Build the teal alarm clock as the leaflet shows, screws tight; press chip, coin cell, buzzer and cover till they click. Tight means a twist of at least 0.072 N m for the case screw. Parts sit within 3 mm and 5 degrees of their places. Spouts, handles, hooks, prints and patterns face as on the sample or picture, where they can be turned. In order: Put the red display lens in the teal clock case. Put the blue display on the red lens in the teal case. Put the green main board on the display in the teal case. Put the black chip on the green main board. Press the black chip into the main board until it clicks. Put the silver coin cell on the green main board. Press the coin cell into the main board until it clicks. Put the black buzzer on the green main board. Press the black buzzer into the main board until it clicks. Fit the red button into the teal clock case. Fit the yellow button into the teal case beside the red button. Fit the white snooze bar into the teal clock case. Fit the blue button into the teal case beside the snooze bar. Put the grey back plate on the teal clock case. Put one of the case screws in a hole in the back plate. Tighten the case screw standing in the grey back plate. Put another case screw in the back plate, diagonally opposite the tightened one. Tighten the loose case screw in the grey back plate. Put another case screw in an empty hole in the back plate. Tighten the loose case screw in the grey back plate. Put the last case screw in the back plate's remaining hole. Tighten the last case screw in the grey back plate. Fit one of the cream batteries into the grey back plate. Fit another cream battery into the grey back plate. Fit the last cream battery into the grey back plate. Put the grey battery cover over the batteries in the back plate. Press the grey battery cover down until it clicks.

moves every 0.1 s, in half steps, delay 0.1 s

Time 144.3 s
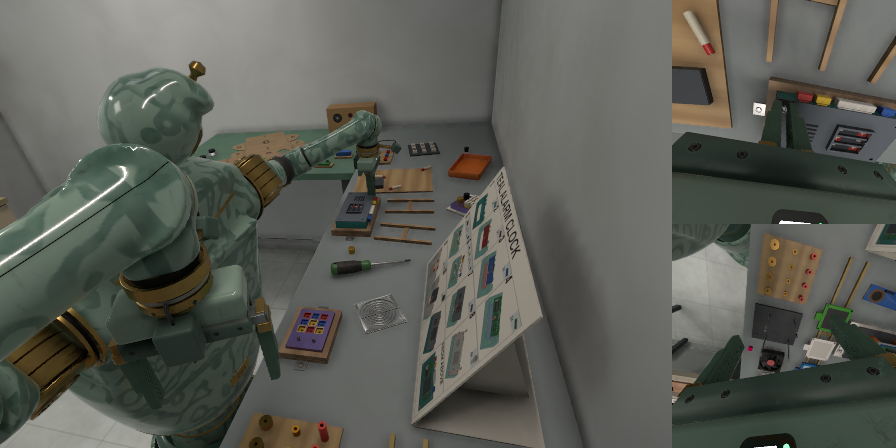C531 R459583314500600500598500521110e416542257 L512639523502600499471500404008e445606509

L500498500500498500510
L500498500500490500506
L497498501500454500500e498490503
L497498501500416500500
L500500500501398498500e492470509
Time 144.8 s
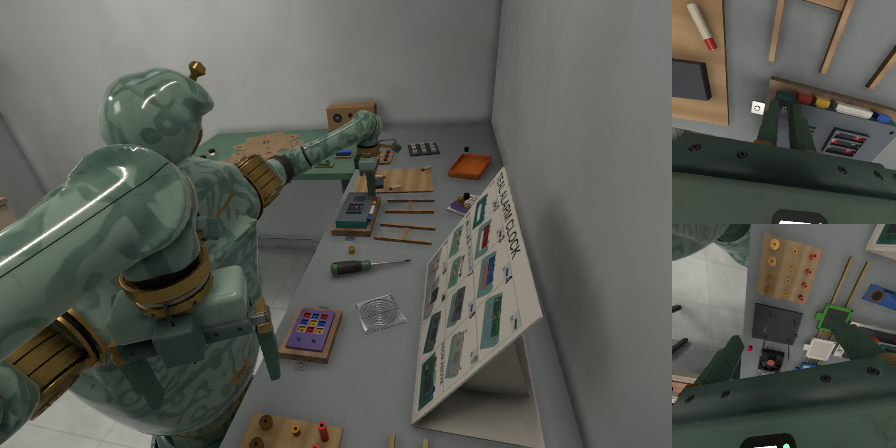C531 R459583314500600500598500521110e416542257 L512639523501600499478500403014e444605509

L500500500501394498500
L500498500499396497500e491474506
L500498500499394497500
L499500502498394499500e494474506
L499500502500396500500
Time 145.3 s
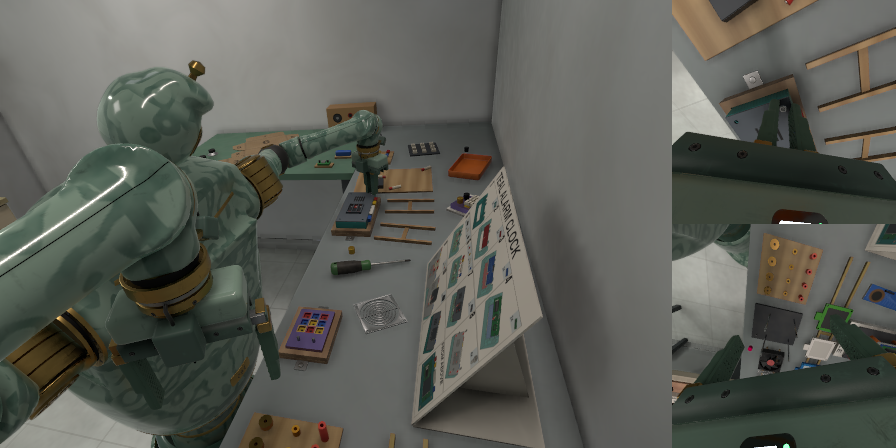C531 R459583314500600500598500521110e416542257 L512638523501600499575498434014e442596511

L500500500501394498500e495474504
L498498499501396498500
L498498499498396499500e498472503
L500500500498396499500
L500500500501394498500e499476502
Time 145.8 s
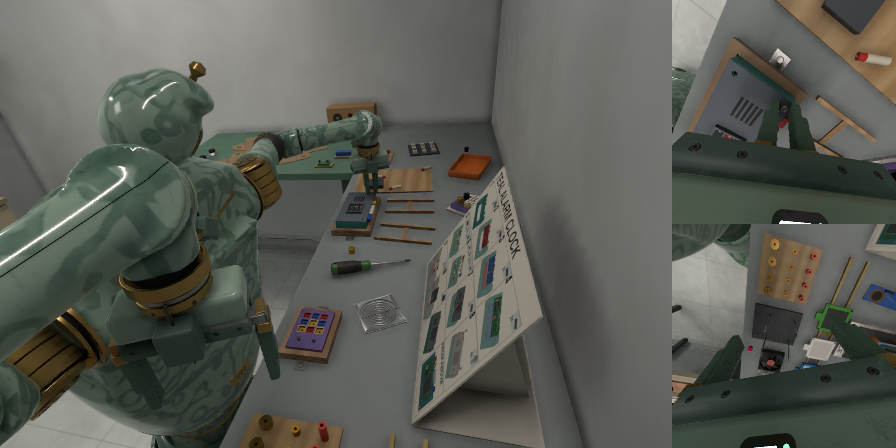C531 R459583314500600500598500521110e416542257 L512638523501600499596499528014e441588513

L498500499501394498500
L500498500499394497500
L499498502498394499500e502472501
L500500500498394499500
L498500499498394499500e500476500
